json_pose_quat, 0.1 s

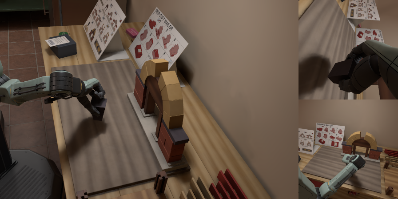R 469 168 128, 44 23 -86, -40 92 4, 48, tips 20 22 149, 31 89 150, 8 89 150, -13 48 73. Base. Camera 941 -586 926, -25 73 -64, 90 41 12
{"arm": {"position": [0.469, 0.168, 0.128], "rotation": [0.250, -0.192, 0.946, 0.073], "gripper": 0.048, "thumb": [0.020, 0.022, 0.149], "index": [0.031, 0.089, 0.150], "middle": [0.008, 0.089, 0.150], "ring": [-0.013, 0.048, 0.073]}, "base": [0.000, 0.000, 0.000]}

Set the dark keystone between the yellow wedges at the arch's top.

{"arm": {"position": [0.478, 0.167, 0.174], "rotation": [0.251, -0.151, 0.952, 0.095], "gripper": 0.034, "thumb": [0.022, 0.050, 0.142], "index": [0.030, 0.075, 0.147], "middle": [0.007, 0.075, 0.146], "ring": [-0.013, 0.049, 0.071]}}
